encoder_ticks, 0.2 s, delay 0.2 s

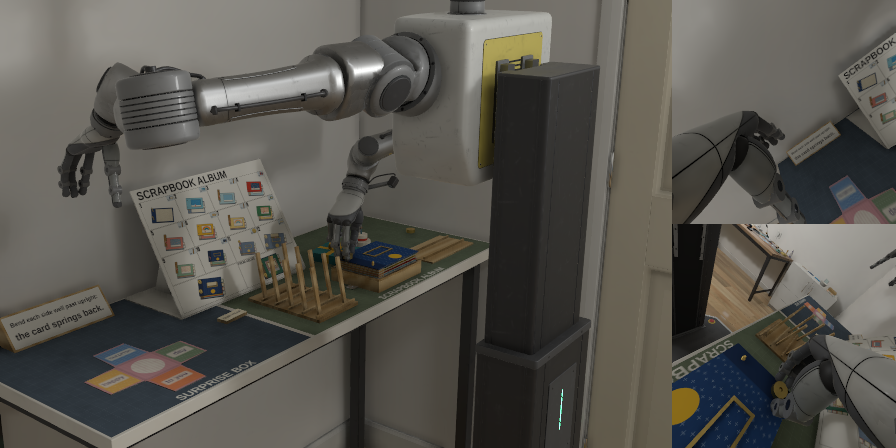R joints 37 59 -65 106 93 -50 -62, 491 -232 74, 1 -1 -100, -17 99 -1, 24, tips 15 31 134, 26 71 136, 7 69 135, -11 43 71. L joints 26 87 -36 126 51 -58 57, 575 420 338, 0 0 -100, -100 0 0, 104, tips 9 10 133, 25 -112 135, 6 -113 135, -11 -113 131. Torso joints 889. Base. Camera -759 1417 766, 59 -76 -29, -79 -62 0
2469,2722,1313,3254,3111,1481,1344,24,15,31,134,26,71,136,7,69,135,-11,43,71,2344,3035,1635,3487,2628,1390,2697,104,9,10,133,25,-112,135,6,-113,135,-11,-113,131,889,0,0,2048

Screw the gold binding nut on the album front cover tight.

2479,2705,1313,3225,3145,1446,1285,6,16,39,132,25,66,134,7,65,133,-11,43,68,2345,3035,1635,3486,2629,1390,2697,104,9,10,133,25,-112,135,6,-113,135,-11,-113,131,888,0,0,2048
